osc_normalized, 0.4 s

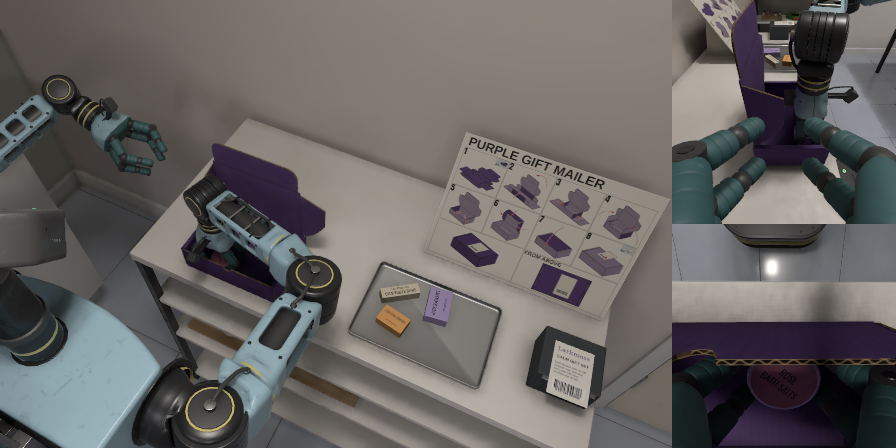R 445 44 27, 0 0 -100, -2 100 0, 42, tips 19 -29 131, 19 29 131, -19 29 131, -19 -29 131. L 497 221 223, 1 -91 -42, -100 -1 0, 29, tips 19 23 131, 19 -23 131, -19 -23 131, -19 23 131. Base. Camera -44 -445 1029, 56 24 -80, 44 -90 3

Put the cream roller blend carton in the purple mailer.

[0.004, 0.003, 0.204, 0.000, 0.000, 0.000, 0.21, 0.000, 0.006, 0.000, 0.000, -0.009, 0.000, 0.000, -0.012, 0.000, 0.000, 0.012, 0.000, 0.000, 0.000, 0.000, 0.000, 0.000, 0.000, 0.47, 0.000, 0.000, 0.000, 0.000, 0.000, 0.000, 0.000, 0.000, 0.000, 0.000, 0.000, 0.000, 0.000, 0.000, 0.000]
